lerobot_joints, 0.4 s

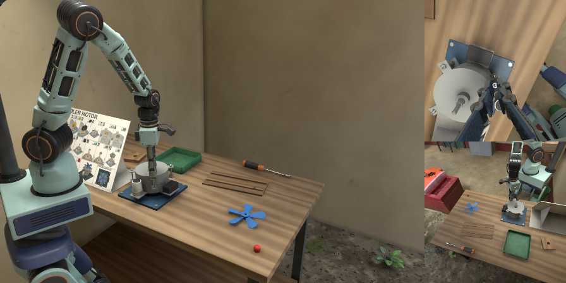R joints 39 19 48 134 -24 35 -121, 361 28 135, 0 0 -100, -53 -85 0, 9. Torso joints 393. Base. Camera -111 -1040 742, 52 76 -39, 82 -57 0
{"j1.pos": 39.0, "j2.pos": 18.5, "j3.pos": 48.1, "j4.pos": 134.2, "j5.pos": -23.8, "j6.pos": 35.5, "j7.pos": -120.9, "grip.pos": 7, "t1.pos": 392.5, "forward.pos": 0.0, "left.pos": 0.0, "turn_left.pos": 0.0}

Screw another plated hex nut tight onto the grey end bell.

{"j1.pos": 38.7, "j2.pos": 18.8, "j3.pos": 47.7, "j4.pos": 134.4, "j5.pos": -24.3, "j6.pos": 35.1, "j7.pos": -120.4, "grip.pos": 5, "t1.pos": 392.5, "forward.pos": 0.0, "left.pos": 0.0, "turn_left.pos": 0.0}
